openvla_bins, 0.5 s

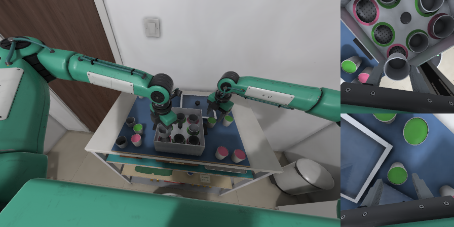R 239 13 621, 0 68 73, 62 58 -53, 62. L -27 66 498, 1 68 74, 62 57 -53, 52. Base. Camera 566, 0 -67 -74

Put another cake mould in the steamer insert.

128 128 128 128 128 128 143 128 143 143 128 128 128 114 128 128 128
